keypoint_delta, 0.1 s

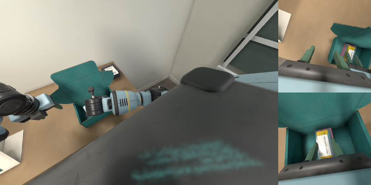R -266 517 293, -36 78 50, 81 0 59, 43. L -408 397 185, -23 94 27, 76 0 66, 64. Base. Camera 587, 0 80 60, 100 0 0

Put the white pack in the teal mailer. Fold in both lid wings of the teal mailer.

R499501502491502490512502506 L500500500 B500500500
